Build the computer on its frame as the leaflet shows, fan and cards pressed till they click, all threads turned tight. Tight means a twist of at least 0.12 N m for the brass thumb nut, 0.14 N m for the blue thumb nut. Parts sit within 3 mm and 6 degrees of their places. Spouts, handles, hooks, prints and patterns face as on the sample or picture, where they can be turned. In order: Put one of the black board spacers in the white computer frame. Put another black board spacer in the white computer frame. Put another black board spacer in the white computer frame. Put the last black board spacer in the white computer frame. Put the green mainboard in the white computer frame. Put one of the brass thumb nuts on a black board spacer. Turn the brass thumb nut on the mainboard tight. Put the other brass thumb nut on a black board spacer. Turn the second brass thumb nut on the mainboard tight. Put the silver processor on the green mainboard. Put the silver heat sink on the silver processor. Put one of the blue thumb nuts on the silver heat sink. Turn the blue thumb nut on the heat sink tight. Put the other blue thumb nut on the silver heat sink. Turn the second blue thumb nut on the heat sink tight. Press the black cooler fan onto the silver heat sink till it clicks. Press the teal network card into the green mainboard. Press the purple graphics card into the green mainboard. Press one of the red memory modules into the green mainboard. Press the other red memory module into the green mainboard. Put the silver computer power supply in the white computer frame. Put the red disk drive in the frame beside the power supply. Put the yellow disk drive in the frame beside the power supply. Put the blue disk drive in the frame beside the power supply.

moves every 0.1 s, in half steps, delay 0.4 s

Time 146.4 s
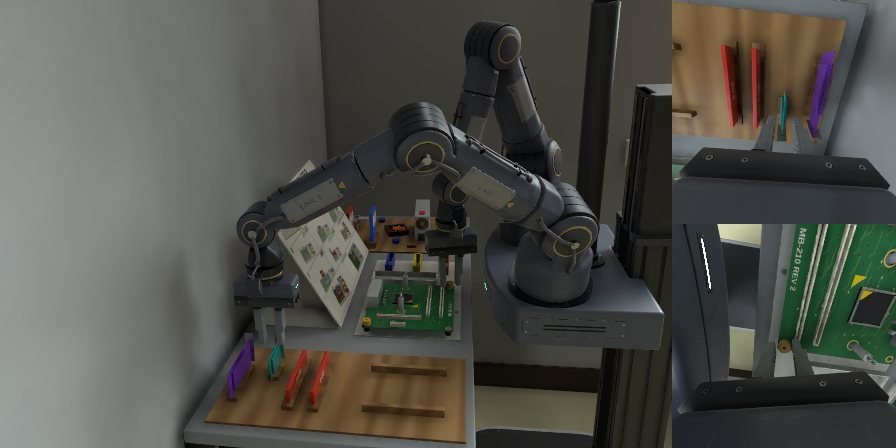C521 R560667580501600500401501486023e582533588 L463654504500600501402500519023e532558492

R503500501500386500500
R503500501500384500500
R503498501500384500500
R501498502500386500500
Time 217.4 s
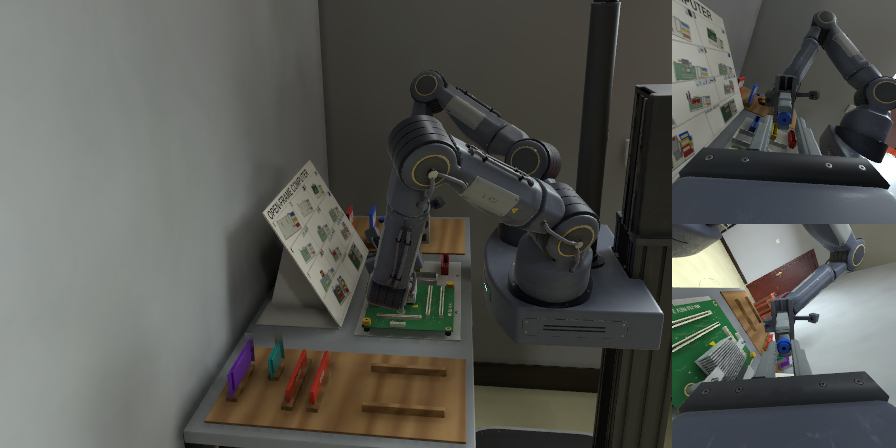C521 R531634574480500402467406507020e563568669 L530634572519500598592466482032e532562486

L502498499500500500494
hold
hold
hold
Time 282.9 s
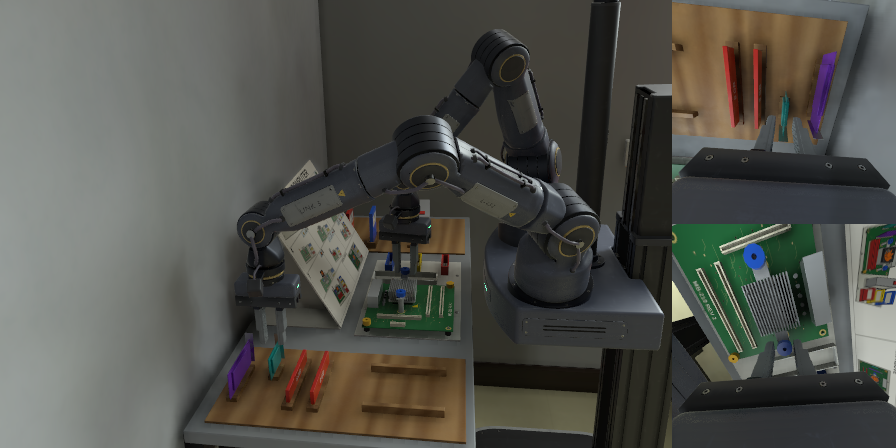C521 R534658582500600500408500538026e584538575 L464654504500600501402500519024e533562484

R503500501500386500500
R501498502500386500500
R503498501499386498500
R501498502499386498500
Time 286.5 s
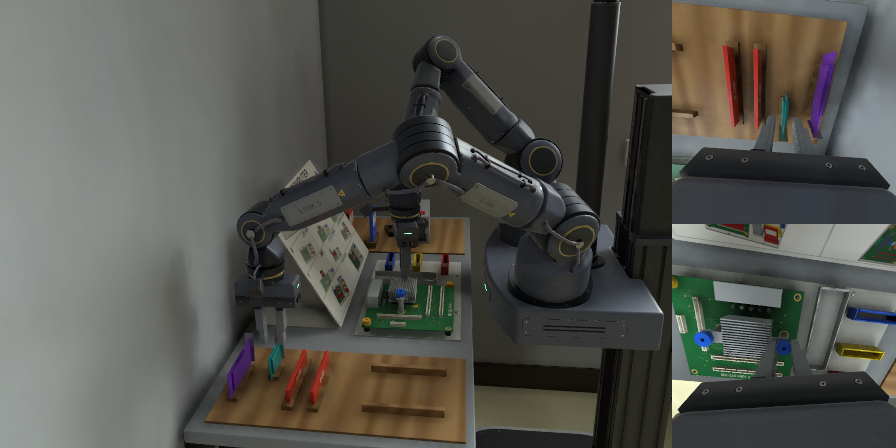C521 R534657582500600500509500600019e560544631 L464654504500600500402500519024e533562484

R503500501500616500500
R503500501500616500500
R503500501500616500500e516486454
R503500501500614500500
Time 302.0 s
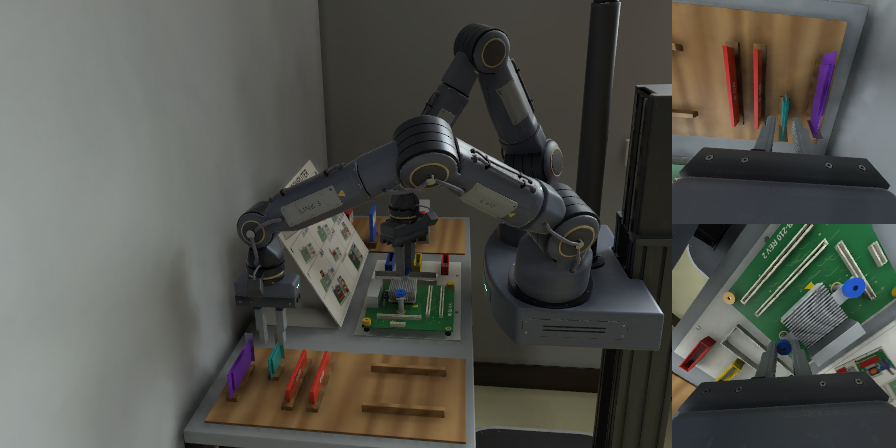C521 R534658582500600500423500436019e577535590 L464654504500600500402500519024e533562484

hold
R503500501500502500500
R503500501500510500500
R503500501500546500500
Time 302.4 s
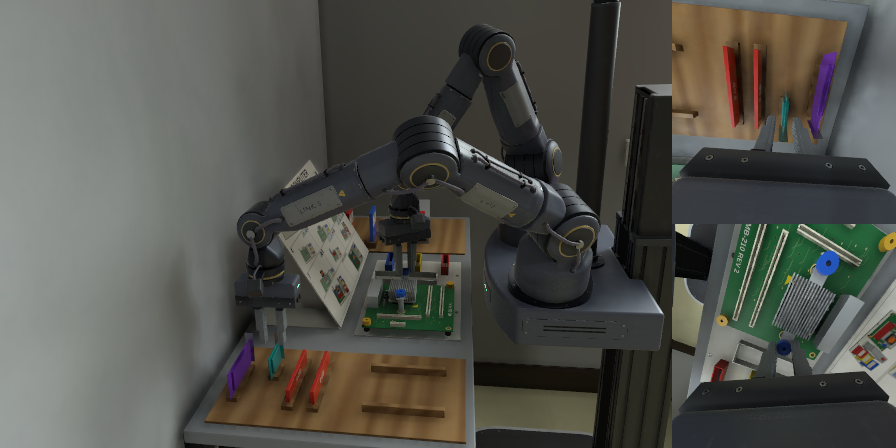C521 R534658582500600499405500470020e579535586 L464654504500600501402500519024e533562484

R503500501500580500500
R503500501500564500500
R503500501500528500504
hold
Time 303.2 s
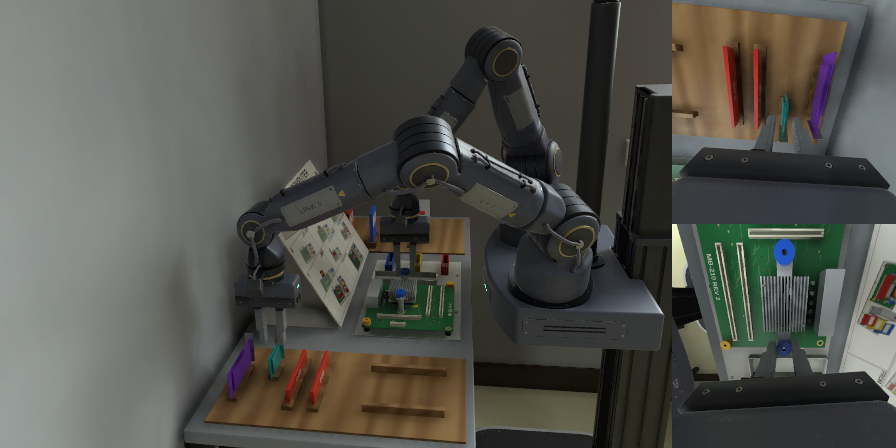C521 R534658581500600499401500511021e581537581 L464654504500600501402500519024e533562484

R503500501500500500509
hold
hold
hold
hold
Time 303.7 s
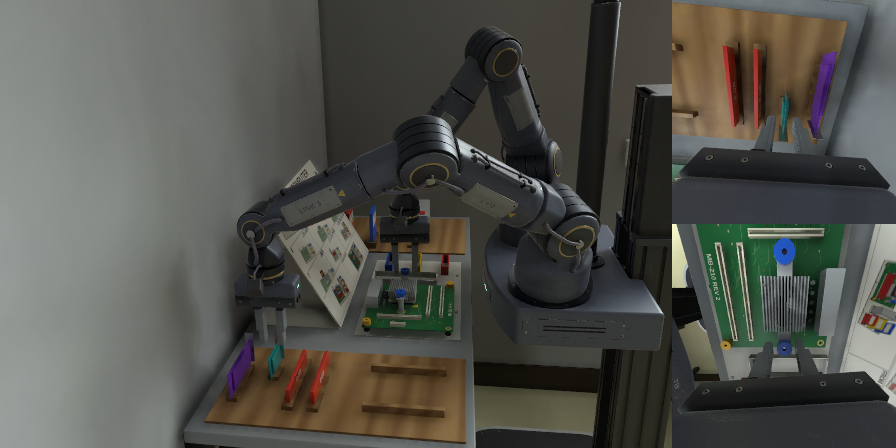C521 R534658582500600499401500511031e581537580 L464654504500600500402500519024e533562484

R503498501
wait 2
R501488502
R501476504
R503462508
R504456518500498500539
R503456535
R503460554500496500500
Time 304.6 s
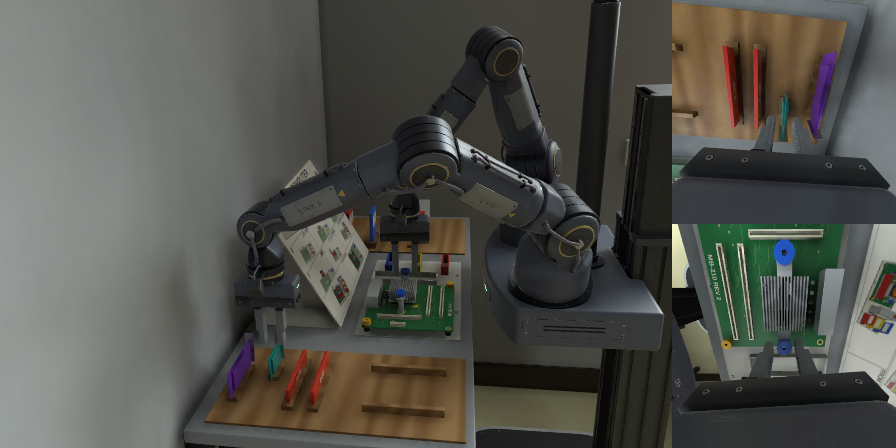C521 R534657582500600499401500511030e582536581 L464654504500600501402500519024e533562484

R505464577500494500500
R507472595500492500500
R507480607500492500500
R507488607502492499500
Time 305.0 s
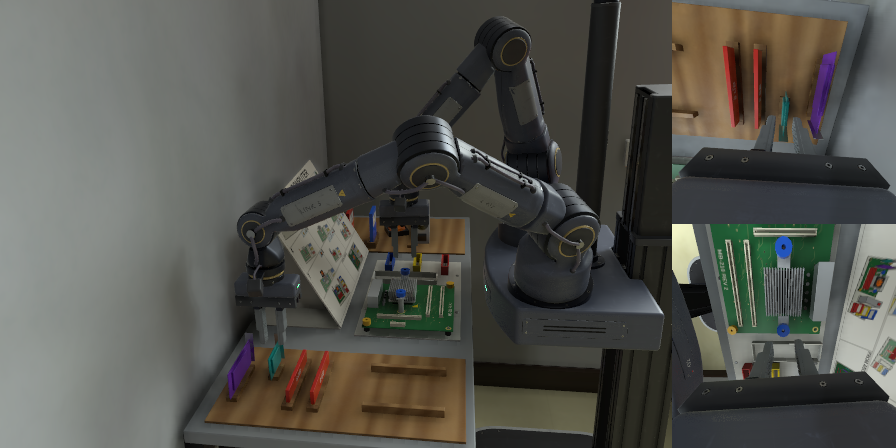C521 R534648587500600499400500510032e587532585 L464654504500600501402500519024e533562484

R508492611503492501500e493492553
R507492609501492502500
R507492609500492500500
R506494612502492499500
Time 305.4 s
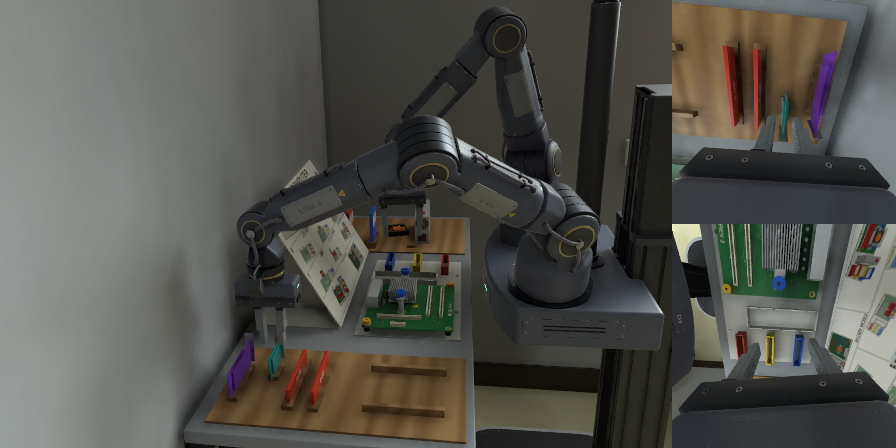C521 R535643606500600499400500504069e589528597 L464654504500600501402500519024e533562484

R505496610502492499500
R506496612500492500500
R507498609500492500500
R507502607503492501500
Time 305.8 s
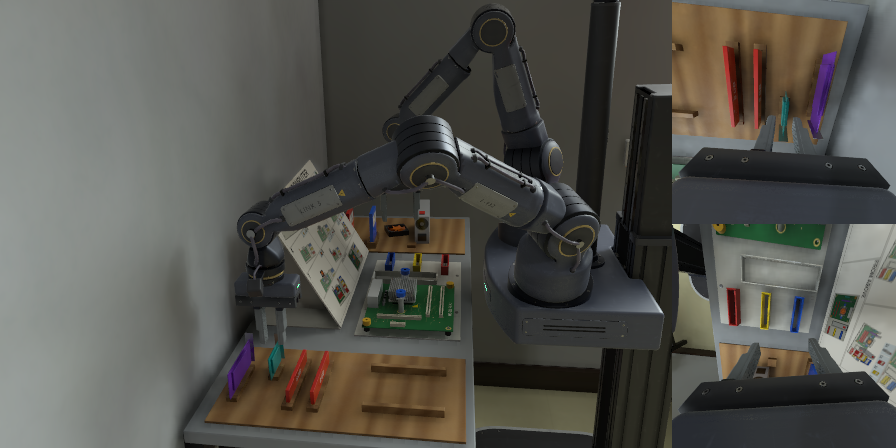C521 R536641629500600499400500498069e588526610 L464654504500600500402500519024e533562484

R507510607503492501500
R506516606500492500500
R507526597500494500500
R505536583501494502500
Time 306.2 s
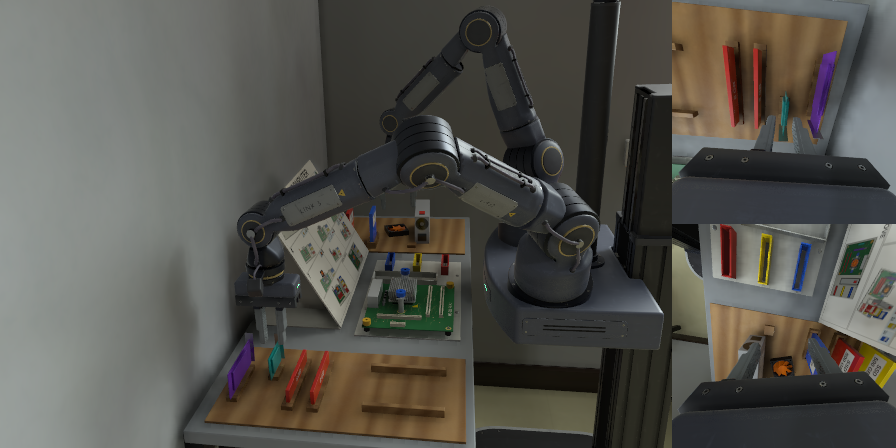C521 R537641652500600499400500492069e585527622 L464654504500600500402500519024e533562484

R503544560
R503548541503498501500
R504552524502498499500
R502552512
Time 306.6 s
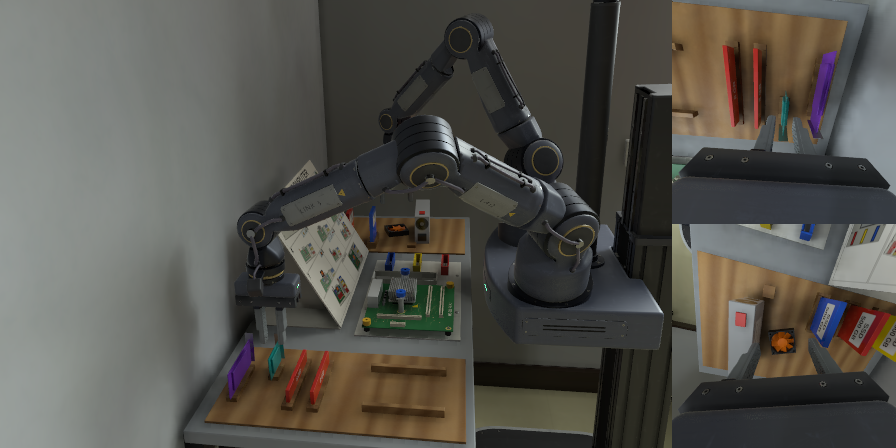C521 R538646673500600499401500487069e580531633 L464654504500600500402500519024e533562484

R501546504
R502534499
R502520499
R502510499
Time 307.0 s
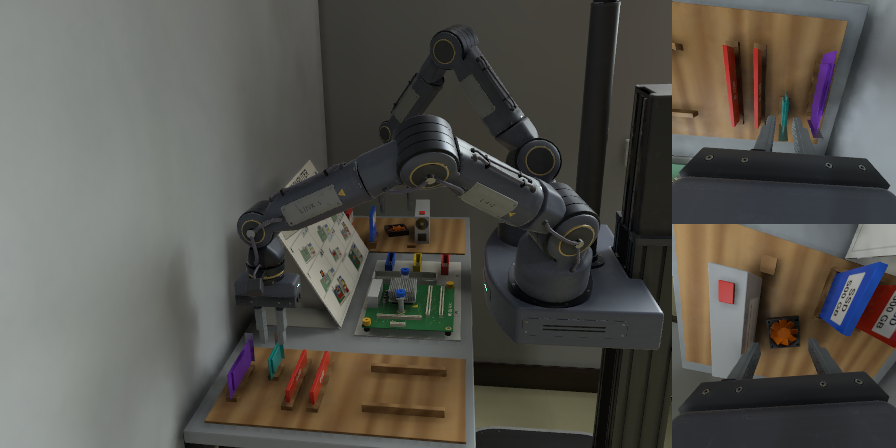C521 R538656681500600500401500485069e572537640 L464654504500600500402500519024e533562484

hold
R502500499
hold
hold
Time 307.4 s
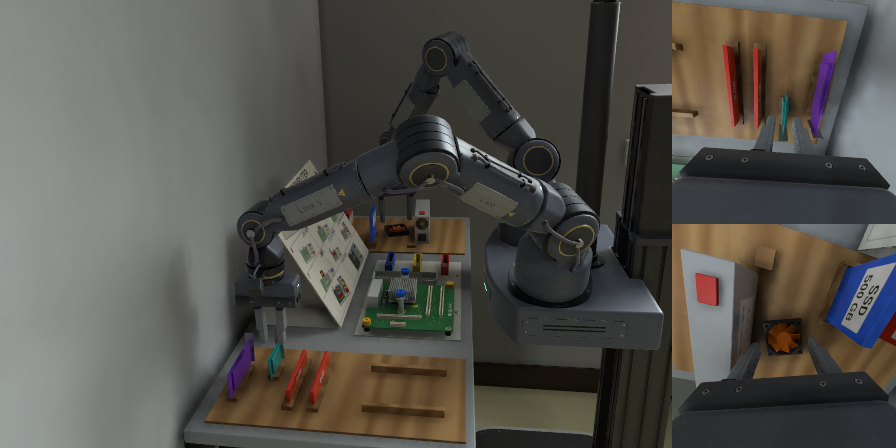C521 R538663681500600500401500485069e568542643 L464654504500600500402500519024e533562484

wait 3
R502506499
R502514499
R504524499
R502528499
R502526499
R502520499
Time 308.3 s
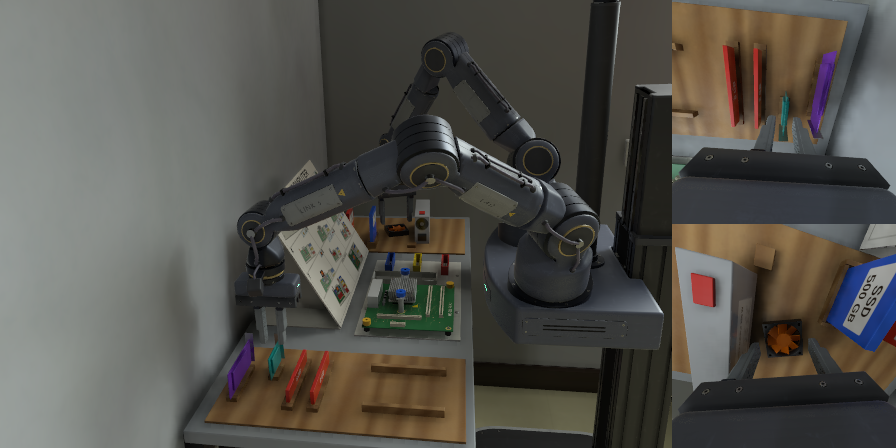C521 R538664681500600500401500485069e567542643 L464654504500600500402500519024e533562484

R502510499
R502504499
hold
hold
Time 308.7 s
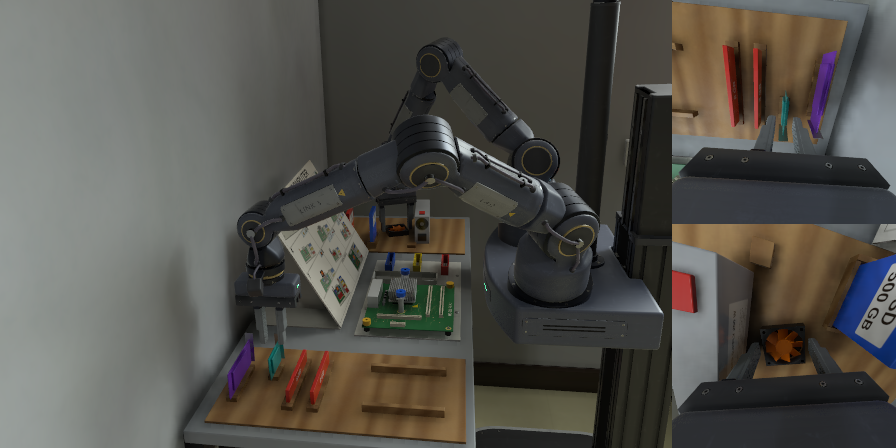C521 R539670681500600500401500485069e565545645 L464654504500600500402500519024e533562484

R503500501500500500460
R503500501500500500460
R502498499500500500460
R502498499
hold
R503500501500500500460
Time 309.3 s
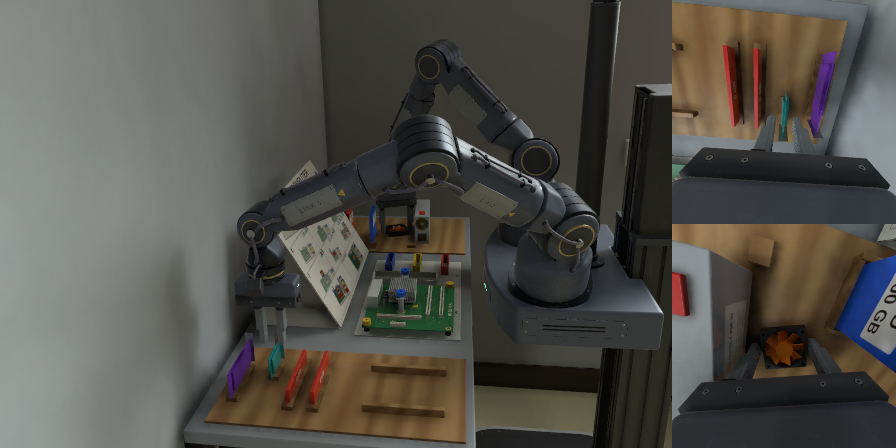C521 R539671681500600500401500485069e564546646 L464654504500600500402500519024e533562484

R500500500500500500490
R500500500500500500490
R502500499500500500490
hold
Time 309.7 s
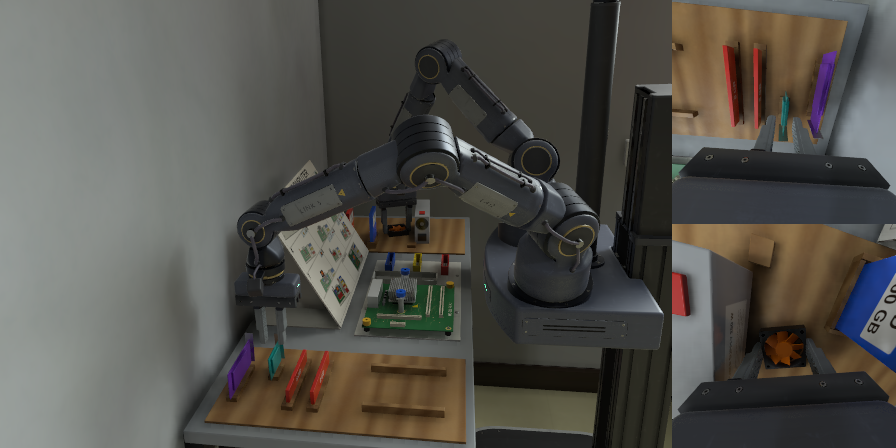C521 R539671681500600500401500485059e564546646 L464654504500600500402500519024e533562484

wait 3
R502488499
R502474499
R500452500
R500434500
R503426501
R501430497
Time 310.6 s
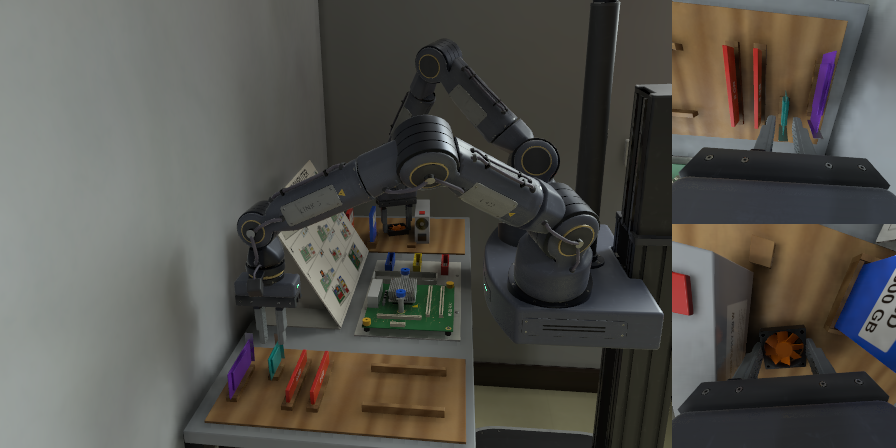C521 R539669681500600500401500485059e564546646 L464654504500600500402500519024e533562484

R501440489500502500500e527474474
R501450477e523476469
R499460454500504500500
R496464432500506500500
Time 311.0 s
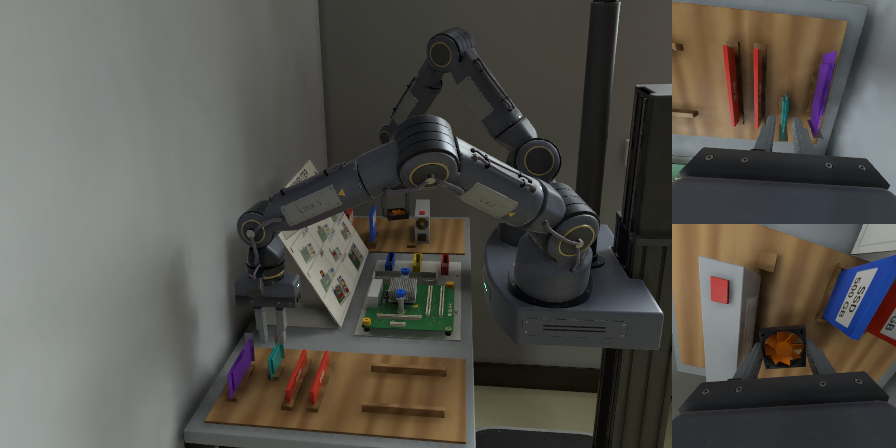C521 R539656681500600500401500485059e571539642 L464654504500600500402500519024e533562484

R496472413500508500500
R496476400498508501500
R495482392498510501500
R495488392500510500500
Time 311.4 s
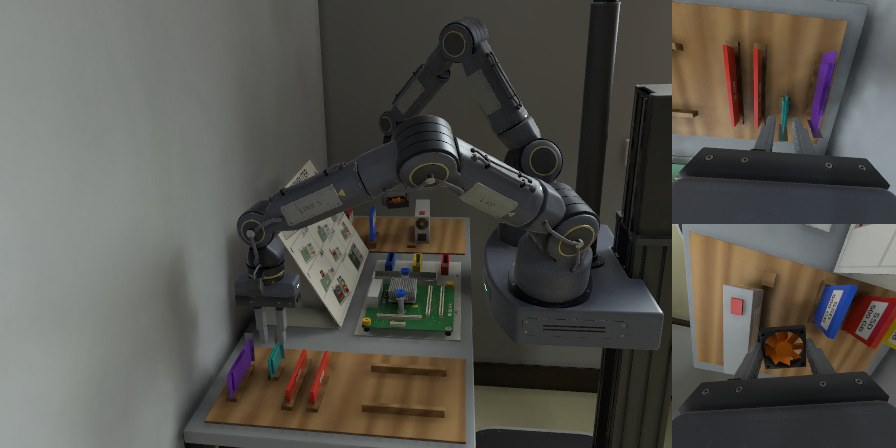C521 R538646674500600501401500487059e577533635 L464654504500600500402500519024e533562484

R495490392500510500500
R495488390500510500500
R495488392498510501500
R495488390498508501500
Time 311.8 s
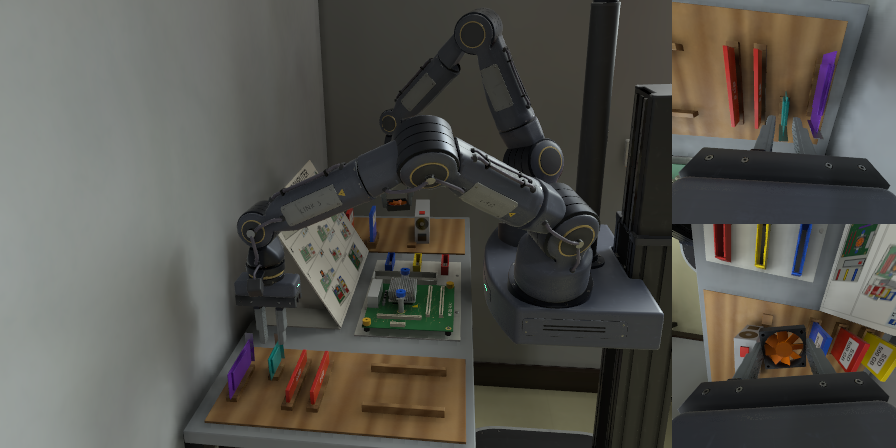C521 R537642653500600500400500494059e583528625 L464654504500600500402500519024e533562484

R495488392497508499500
R495488392499510498500
R493488393500510500500e513506432
R495488390498510501500e515508432
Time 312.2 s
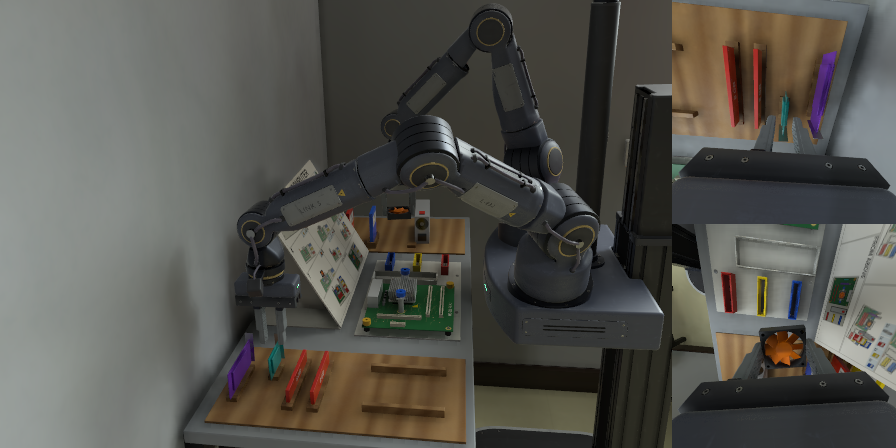C521 R535640630499600501400499501059e588526613 L464654504500600500402500519024e533562484

R494488394498508501500e515510438
R496488394498508501500e514514442
R494488394500510500500e513516445
R495490396500510500500e511518446
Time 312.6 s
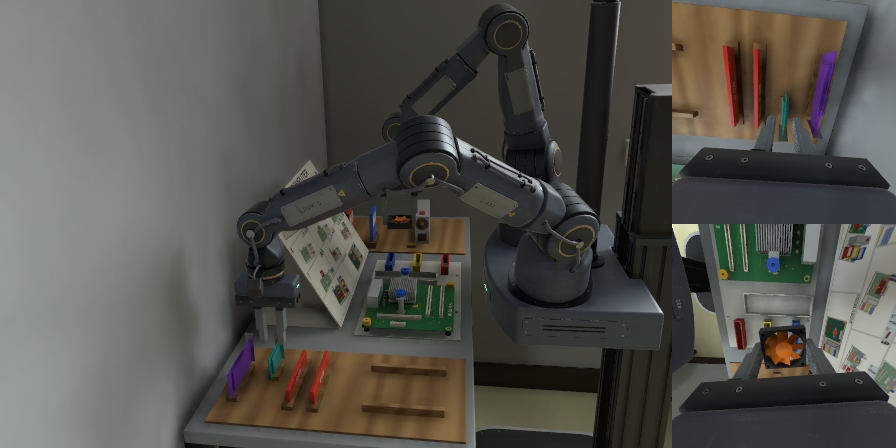C521 R534638607500600501400500508059e591526600 L464654504500600500402500519024e533562484

R495494403498508501500e508520449
R498500418498506501500e504518454
R497510442498506501500e497516465
R500520462
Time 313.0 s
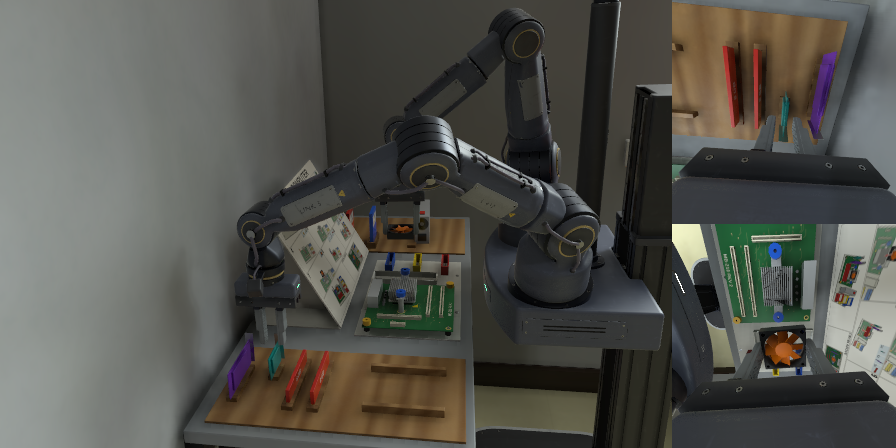C521 R532635585500600501401500515059e594529587 L464654504500600500402500519024e533562484

R501532483
R501540496
R503548501
R503550503
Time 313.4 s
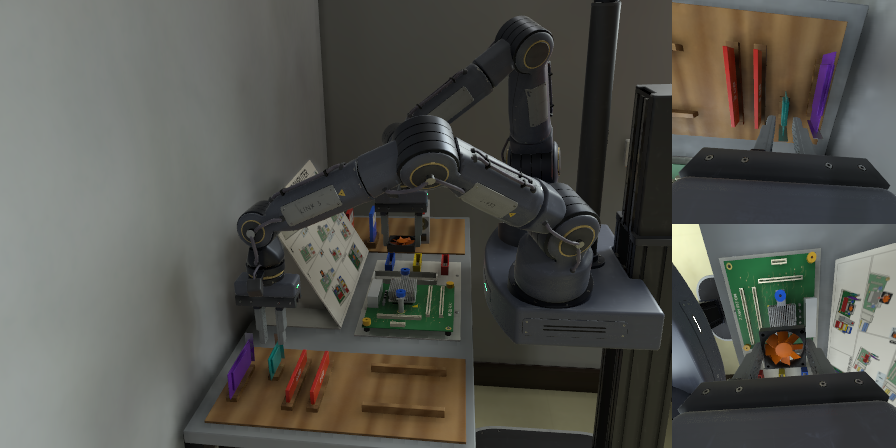C521 R531637569500600500402500519059e596533577 L464654504500600500402500519024e533562484

R501542502
R501532502
R503520501
R503512501
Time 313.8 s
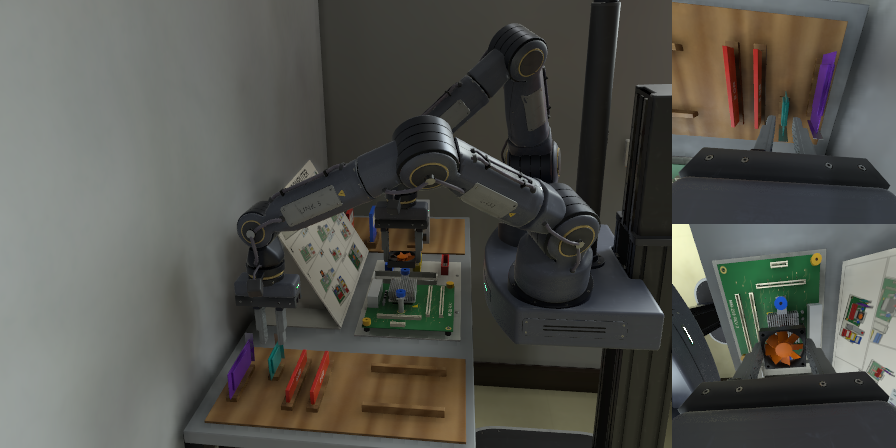C521 R531646568500600500402500519059e592536574 L464654504500600500402500519024e533562484

R503504501
hold
hold
hold
